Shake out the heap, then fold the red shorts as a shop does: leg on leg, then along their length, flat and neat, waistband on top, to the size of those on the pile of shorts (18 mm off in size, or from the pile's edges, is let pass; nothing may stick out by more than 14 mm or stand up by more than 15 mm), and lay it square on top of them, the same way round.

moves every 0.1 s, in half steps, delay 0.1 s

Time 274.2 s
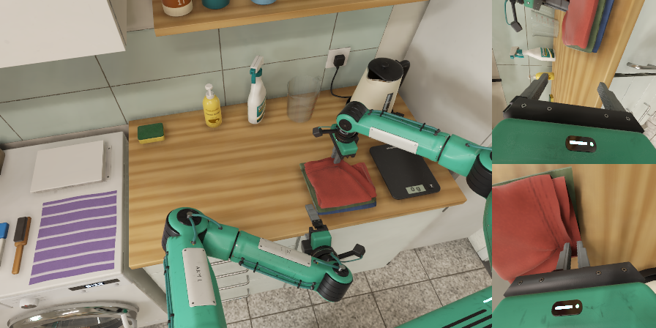C556 R574741415499600500478500598013e642666353 L542729355487541590506591460100e461688328

R497510497
R499512496
hold
R500514497
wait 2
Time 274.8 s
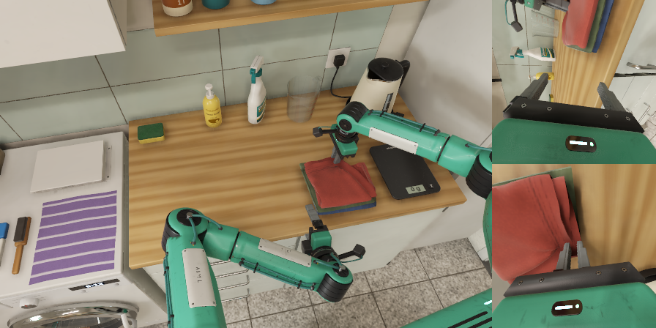C556 R574741415499600500478500598013e641666353 L542729355487541590506591460100e461688328

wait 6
R499504496
R499494496
R500476497
R500458497
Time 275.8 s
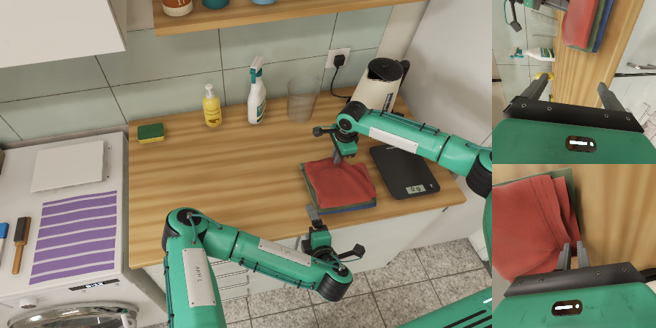C556 R574741415499600500478500598013e641666353 L541729355487541590506591460100e461688328

R502448496502502499500
R506450492
R511458482
R515466471
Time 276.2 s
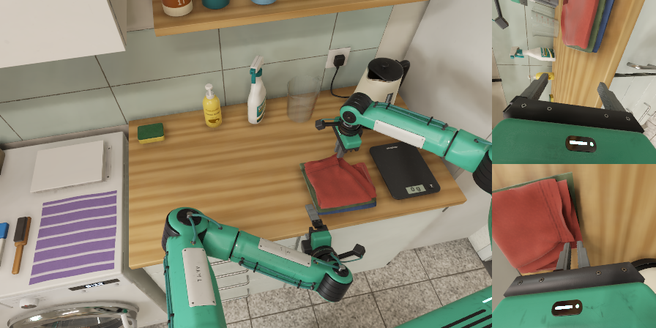C556 R575731414500600500479500598013e644662353 L541729355487541590506591460100e461688328

R513474473
R510484478e514490495
R504492486e504490499
Re494498502
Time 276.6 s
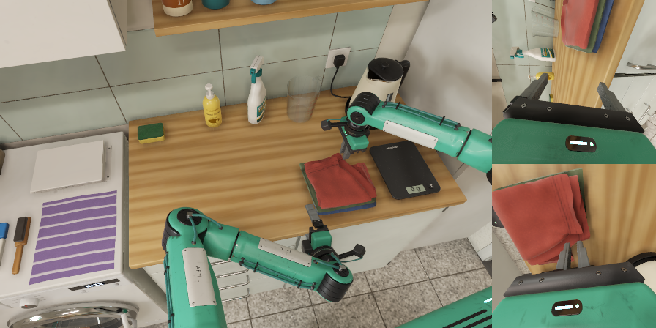C556 R578727410500600500479500598013e649659351 L542729355487541590506591460100e461688328

hold
hold
R493504495
R483504496
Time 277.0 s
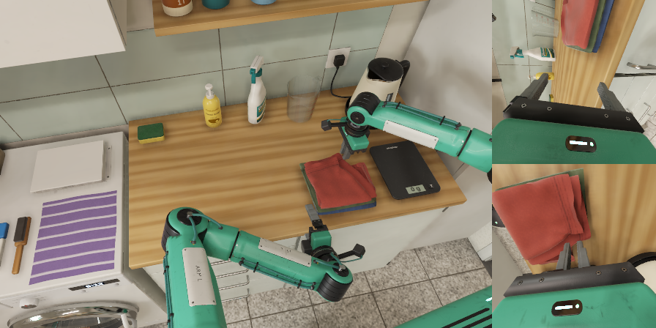C556 R578727410500600500479500598013e650658351 L541729355487541590506591460100e461688327

R469508492
R461510492
R455512491
R457510493
